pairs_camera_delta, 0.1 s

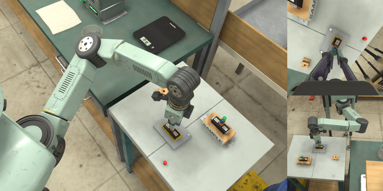R 103 96 886, -1 53 85, -46 75 -47, 10. Base. Camera 884, 1 -53 -85

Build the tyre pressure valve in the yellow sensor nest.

position x=+0 y=+0 z=+0 rotation rx=+0.0 ry=+1.6 rz=+2.7 grip=-3 | base forward=+0 left=+0 turn_left=+0.0
